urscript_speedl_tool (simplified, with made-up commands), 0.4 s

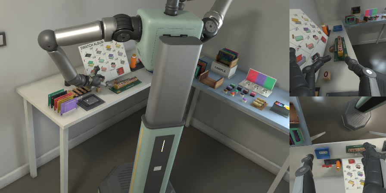R 284 708 1831, 0 100 0, -66 0 -76, 126, tips 0 -75 145, 23 74 147, 0 74 147, -23 74 147. L -116 952 1622, 58 32 75, 72 21 -66, 34, tips 0 27 145, 23 -102 129, 0 -25 147, -23 -103 129. Base. Camera 1074, 8 54 84, 99 -15 0

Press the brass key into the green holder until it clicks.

halt
